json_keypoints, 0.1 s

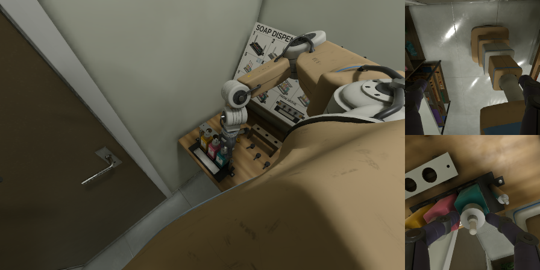R 254 -333 993, 0 1 -100, -90 44 0, 36, tips 0 -27 146, 0 26 147. L 332 230 1363, -18 0 -98, 0 -100 0, 126, tips 0 75 146, 0 -74 147. Base. Head -40 55. Camera 70 -48 1583, 44 -37 -82, -64 -77 0
{"right": {"points": [253.6, -334.2, 1113.4, 279.4, -345.7, 993.5, 228.9, -321.2, 993.4], "thumb": [0.0, -26.6, 145.9], "index": [0.0, 26.1, 146.7]}, "left": {"points": [354.0, 229.5, 1481.4, 332.3, 156.6, 1363.3, 332.2, 302.7, 1363.5], "thumb": [0.0, 74.6, 146.0], "index": [0.0, -74.0, 146.6]}, "base": [0.0, 0.0, 0.000], "head": [-0.697, 0.959]}

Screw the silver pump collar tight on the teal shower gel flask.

{"right": {"points": [252.7, -334.6, 1112.7, 278.8, -346.4, 992.9, 228.2, -321.8, 992.6], "thumb": [0.0, -26.7, 145.9], "index": [0.0, 25.7, 146.6]}, "left": {"points": [353.8, 229.5, 1481.5, 332.2, 156.5, 1363.5, 332.1, 302.6, 1363.5]}}
